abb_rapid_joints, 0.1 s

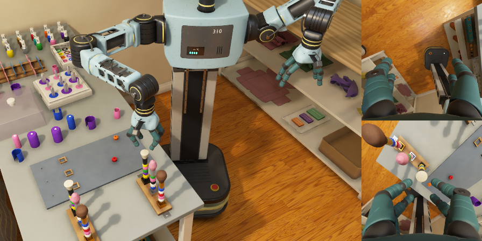R joints 98 54 -93 98 95 -93 156, 491 -246 208, 0 0 -100, -36 -93 0, 35, tips 18 -26 131, 19 26 131, -19 25 131, -19 -25 131. L joints -9 130 30 112 -47 89 -54, 385 277 361, 0 0 -100, 0 -100 0, 112, tips 19 66 131, 19 -66 131, -19 -66 131, -19 66 131. Torso joints 698. Base. Camera 1333 -246 1076, -73 10 -68, 10 99 4
T_ROB_R: MoveAbsJ [98.1,53.7,-92.8,98.3,95.5,-93.0,155.7], vmax, fine, tool0;
T_ROB_R: g_MoveTo 35.0;
T_ROB_R: Set_thumb [18.4,-25.6,130.9];
T_ROB_R: Set_index [18.6,25.7,130.9];
T_ROB_R: Set_middle [-18.6,25.2,131.4];
T_ROB_R: Set_ring [-18.6,-25.3,130.9];
T_ROB_L: MoveAbsJ [-8.9,129.9,30.0,111.9,-47.3,89.4,-54.3], vmax, fine, tool0;
T_ROB_L: g_MoveTo 111.7;
T_ROB_L: Set_thumb [18.6,66.1,131.0];
T_ROB_L: Set_index [18.6,-66.1,131.0];
T_ROB_L: Set_middle [-18.6,-66.1,131.0];
T_ROB_L: Set_ring [-18.6,66.1,131.0];
Set_torso [697.5];
Set_base [0.0,0.0,0.0];

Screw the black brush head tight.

T_ROB_R: MoveAbsJ [98.6,53.6,-92.5,98.2,95.9,-93.6,155.7], vmax, fine, tool0;
T_ROB_R: g_MoveTo 41.2;
T_ROB_R: Set_thumb [18.4,-31.5,130.9];
T_ROB_R: Set_index [18.6,31.6,130.9];
T_ROB_R: Set_middle [-18.6,31.2,130.9];
T_ROB_R: Set_ring [-18.6,-31.4,130.9];
Set_base [0.0,-0.1,0.0];
